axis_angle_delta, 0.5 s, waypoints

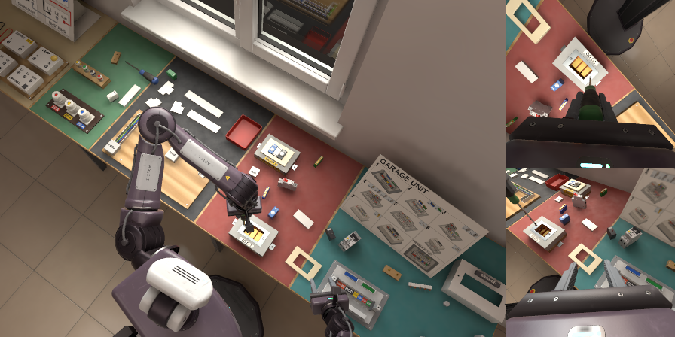R 418 -177 167, 41 58 -70, 82 -58 0, 50. L 372 162 193, -2 1 -100, -82 58 2, 29. Base. Camera 146 -132 1508, 26 28 -92, 75 -66 1

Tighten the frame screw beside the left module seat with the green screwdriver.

right position: -0.1 -0.1 0.0
left position: 0.0 0.0 0.7; rotation: 0.02 -0.01 1.00 47.6; gripper: 0.0
base: 0.0 0.0 0.0
